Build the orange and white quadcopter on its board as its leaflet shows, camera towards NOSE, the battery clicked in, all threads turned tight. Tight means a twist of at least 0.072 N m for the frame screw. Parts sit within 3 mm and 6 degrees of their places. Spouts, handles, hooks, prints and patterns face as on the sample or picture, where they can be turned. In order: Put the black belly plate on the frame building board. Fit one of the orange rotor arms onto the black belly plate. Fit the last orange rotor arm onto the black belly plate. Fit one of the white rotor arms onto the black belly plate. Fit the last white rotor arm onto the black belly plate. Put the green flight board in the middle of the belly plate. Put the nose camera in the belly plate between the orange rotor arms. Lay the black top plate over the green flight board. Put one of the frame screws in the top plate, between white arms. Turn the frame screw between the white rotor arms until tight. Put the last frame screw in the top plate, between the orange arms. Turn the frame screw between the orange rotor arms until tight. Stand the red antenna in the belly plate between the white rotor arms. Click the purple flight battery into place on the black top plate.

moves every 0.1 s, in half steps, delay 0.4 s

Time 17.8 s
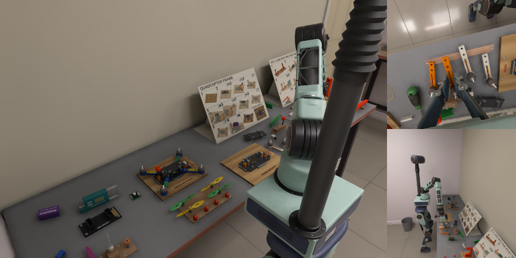C533 R622693546490598517424504435015e592562484

R388486465501548511500
R385502465498548514500e418486470
R388518465494548513500e415502483
R391534465491546511500
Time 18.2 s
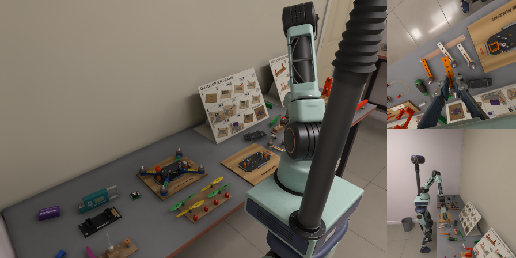C533 R604679540500597525407509464015e574546471

R415554473489534507500
R442566482492520504500
R471560491
R491540498499502502500
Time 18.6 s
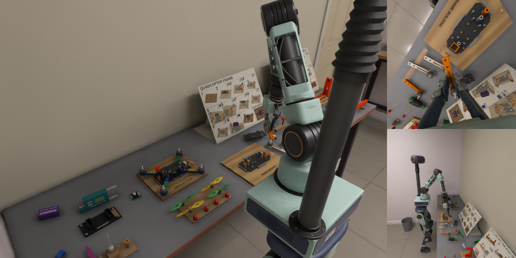C533 R579683531500598521400500499015e556546466

R500520500
R500506500
hold
hold
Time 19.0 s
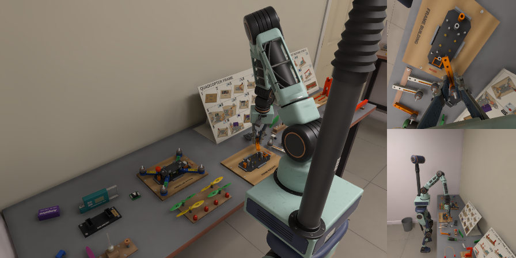C533 R571695528500599517400499509015e551553472

R500500500
R500504500
R500508500
R500508500
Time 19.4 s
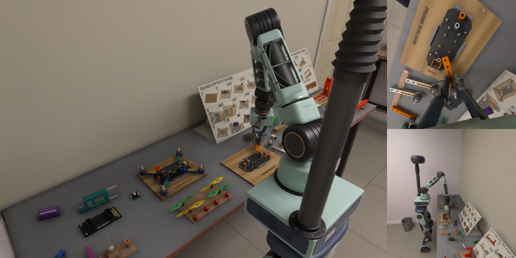C533 R571696528500599517400499509015e551553473

R498506499
R498508499
R500510500
R500510500
R500508500
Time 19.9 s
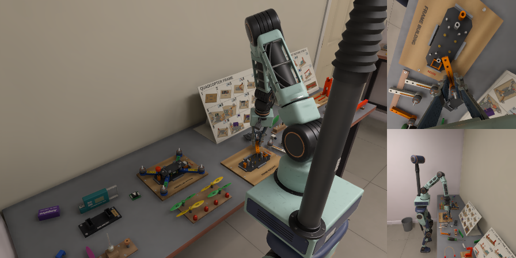C533 R571697529500599517400499509015e552554474

R500508500
R500510500
R500510500
R500508500
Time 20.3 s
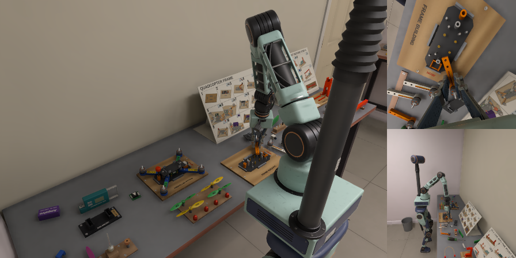C533 R571699528500599517400499509015e552555475

R500508500
R500510500
hold
hold
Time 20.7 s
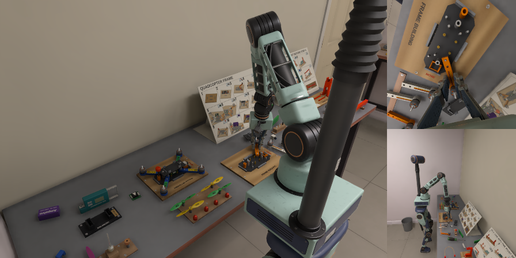C533 R571701528500599517400499509015e553556476

hold
R501502498500500500510
hold
hold
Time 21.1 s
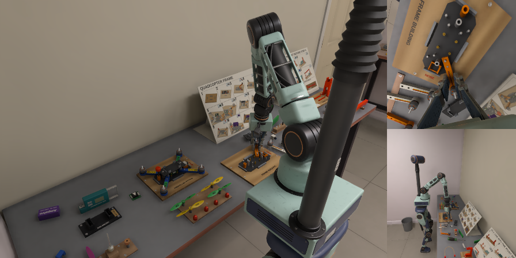C533 R571703529500598517400499509015e554557477

hold
hold
R499500502
R499492502
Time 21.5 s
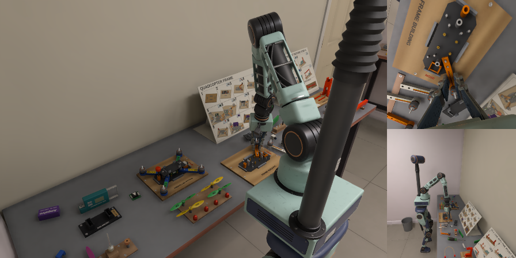C533 R571703528500598518400499509015e555557477

R500478500
R504454501500500500509
R510430503503498500500
R528420513507494498500
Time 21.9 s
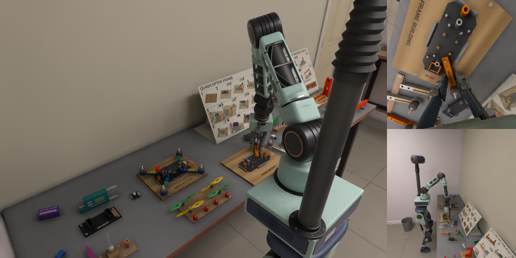C533 R571702529500598517400499509025e554557477

R558424528510488498500e531462466
R584438540512482495500e553472484
R599460544513476490500e561486502
R606480548510474488500
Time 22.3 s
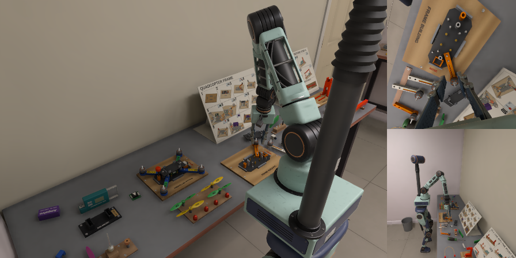C533 R574689530500598520400499506034e554549469

R605492550504476485500
R609498551500476487500
R608504549496474492500
R605512547491474498500
